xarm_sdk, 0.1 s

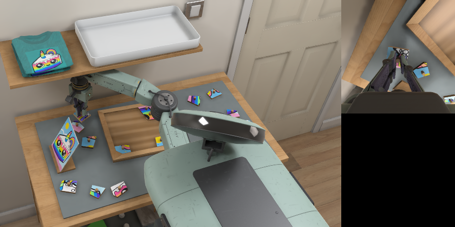R 834 197 77, 1 0 -100, -81 -59 -1, 9. Base. Camera -504 511 1463, 62 -34 -71, -40 -91 9
arm.set_servo_cartesian([834.2, 197.1, 76.5, -179.6, -0.3, -53.9])
arm.set_gripper_position(66)
base.move(0.0, 0.0, 0.0)

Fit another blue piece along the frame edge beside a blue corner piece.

arm.set_servo_cartesian([800.1, 145.6, 76.5, -180.0, -0.1, -32.9])
arm.set_gripper_position(44)
